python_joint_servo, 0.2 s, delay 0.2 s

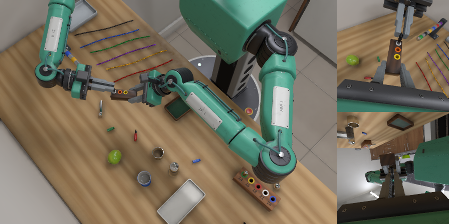R joints 96 30 -100 75 -8 88 81, 565 -40 1041, -67 70 -25, -71 -71 -6, 7. L joints 99 41 -92 131 58 -56 -122, 518 16 1000, 54 -54 -64, -71 -71 0, 31. Torso joints 532. Camera 755 493 2051, -25 -30 -92, -76 65 -1
right.servo_j([1.680, 0.517, -1.744, 1.315, -0.131, 1.533, 1.419])
right.gripper.move(0.007)
left.servo_j([1.729, 0.722, -1.599, 2.291, 1.005, -0.978, -2.132])
left.gripper.move(0.031)
torso.move(0.532)

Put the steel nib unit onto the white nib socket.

right.servo_j([1.685, 0.516, -1.771, 1.316, -0.120, 1.528, 1.397])
right.gripper.move(0.000)
left.servo_j([1.730, 0.722, -1.598, 2.291, 1.006, -0.978, -2.132])
left.gripper.move(0.000)
